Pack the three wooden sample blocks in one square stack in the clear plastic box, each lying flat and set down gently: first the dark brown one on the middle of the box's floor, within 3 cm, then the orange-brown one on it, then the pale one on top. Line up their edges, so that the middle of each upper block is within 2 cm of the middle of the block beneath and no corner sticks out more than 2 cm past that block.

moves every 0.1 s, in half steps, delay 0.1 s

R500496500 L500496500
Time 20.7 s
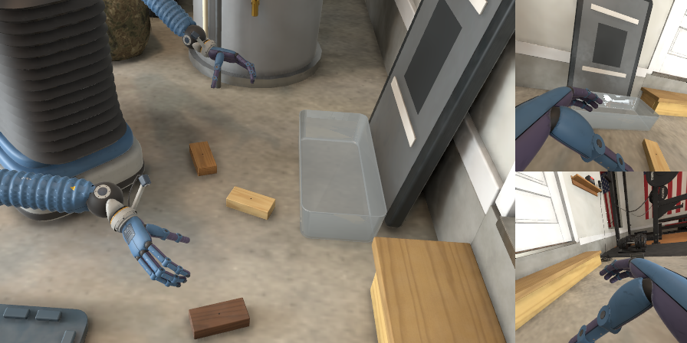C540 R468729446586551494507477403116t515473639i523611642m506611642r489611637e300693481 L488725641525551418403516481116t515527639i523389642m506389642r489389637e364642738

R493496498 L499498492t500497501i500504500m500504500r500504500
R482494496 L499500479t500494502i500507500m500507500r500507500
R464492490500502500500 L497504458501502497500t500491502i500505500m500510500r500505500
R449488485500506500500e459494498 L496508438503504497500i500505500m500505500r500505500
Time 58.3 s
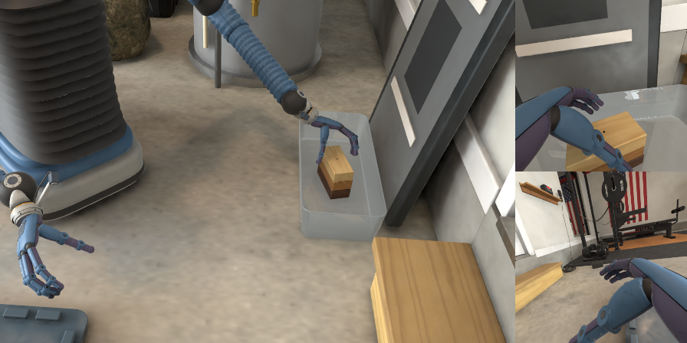C540 R412719427581550470479477405116t515473639i523611642m506611642r489612637e254681483 L579761590528578444405516475115t515526639i523395642m506396642r489395638e464673693

L467408485t500499501e519448546
L447416477t500498501e507460540
L431430470e493476533
L422444468t500498501e486490525
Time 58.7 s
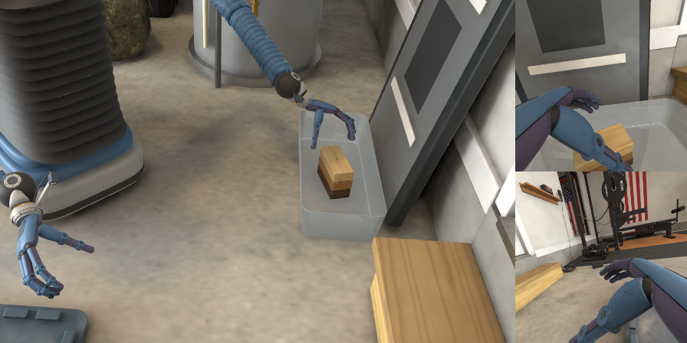C540 R411719427581550470479477405116t515473639i523611642m506611642r489612637e254681483 L571743587528578444405516475116t515525640i523393642m506394642r489393638e467662703

L416460463e478504517
L416468463e476510509
L424478469e475514503
L439482474e479514501
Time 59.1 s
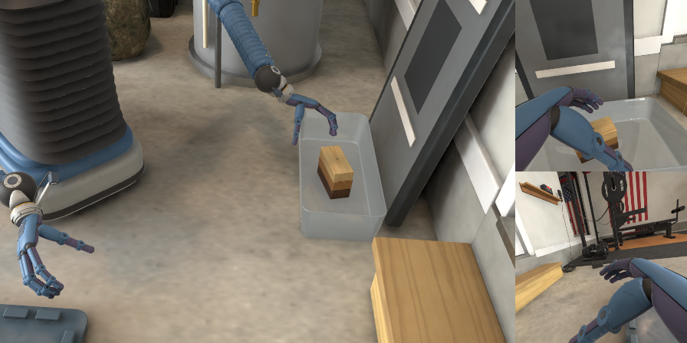C540 R412719427581550470479477405116t515473639i523611642m506611642r489612637e254681483 L553736579528578444405516475115t515523640i523393642m506394642r489393638e463661708

L454488481
L469490486
L485492493
hold
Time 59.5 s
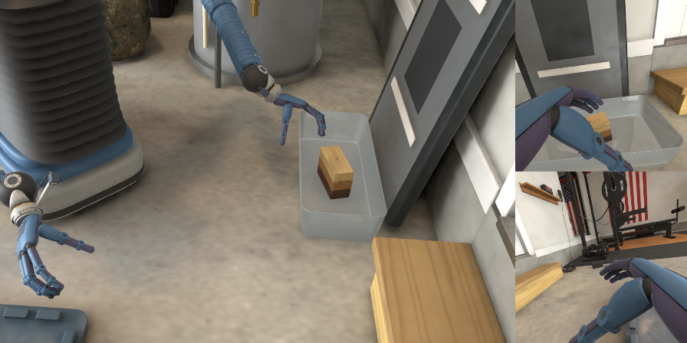C540 R412719427581550470479477405116t515473639i523611642m506611642r489612637e254681483 L545734576528578444405516475115t515523640i523393642m506394642r489393638e459664708

L500494500
hold
hold
hold
hold
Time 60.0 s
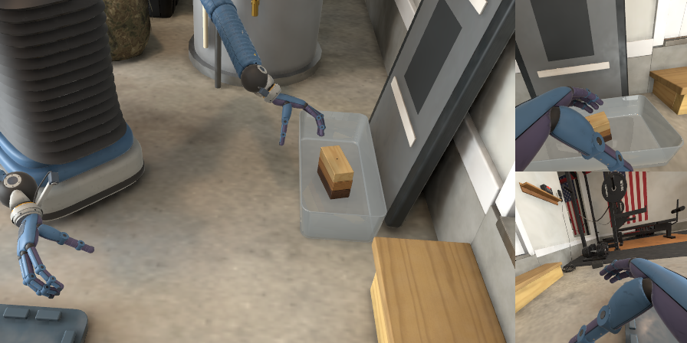C540 R411719427581550470479477405116t515473639i523611642m506611642r489612637e254681483 L545734576528578444404516475115t515523640i523393642m506394642r489393638e459664708

hold
hold
hold
hold
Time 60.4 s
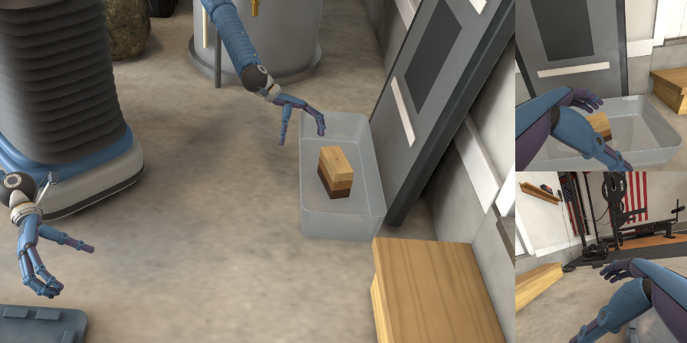C540 R411719427581550470479477405116t515473639i523611642m506611642r489612637e254681483 L545734576528578444404516475115t515523640i523393642m506394642r489393638e459664708

hold
hold
hold
hold
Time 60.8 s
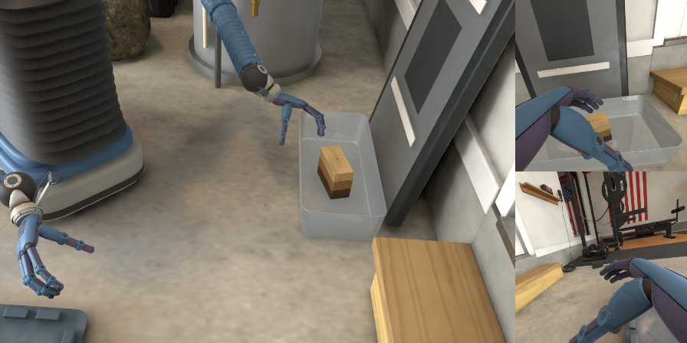C540 R411719427581550470479477405116t515473639i523611642m506611642r489612637e254681483 L545734576528578444404516475115t515523640i523393642m506394642r489393638e459664708

done
